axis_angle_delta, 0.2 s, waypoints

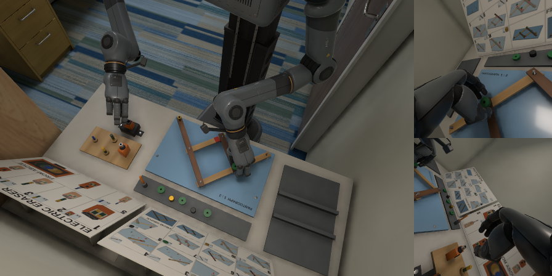R 533 -118 990, 46 11 -88, 58 72 39, 30, tips 17 23 123, 26 70 124, 6 70 124, -13 40 67. L 415 261 881, 0 -1 -100, -47 -88 1, 30, tips 17 -24 123, 26 -70 125, 6 -70 125, -13 -40 67. Base. Camera 753 355 1696, -40 -25 -88, -57 82 3

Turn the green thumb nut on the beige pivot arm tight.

right position: 0.0 0.0 0.0; gripper: 3.1; thumb: 0.0 0.0 0.0; index: 0.0 0.0 0.0; middle: 0.0 0.0 0.0; ring: 0.0 0.0 -0.1
left position: 0.0 -0.1 -0.2; rotation: 0.05 0.02 1.00 17.5; gripper: 3.0; thumb: 0.0 0.0 0.0; index: 0.0 0.0 0.0; middle: 0.0 0.0 0.0; ring: 0.0 0.0 0.0
base: 0.0 0.0 0.0
